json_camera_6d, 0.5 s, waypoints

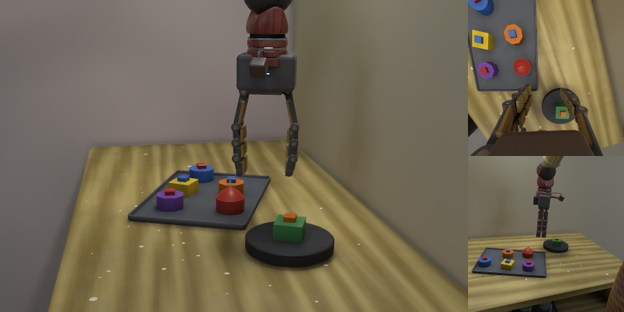R 52 11 965, 0 97 25, 99 4 -16, 66. Camera 1228, 0 -97 -25
{"arm": {"position": [0.052, 0.011, 0.965], "rotation": [0.170, -0.246, 0.954, 0.985, 0.044, -0.164], "gripper": 0.066}}

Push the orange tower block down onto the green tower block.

{"arm": {"position": [-0.001, -0.004, 1.118], "rotation": [0.038, -0.256, 0.966, 0.999, 0.020, -0.034], "gripper": 0.066}}
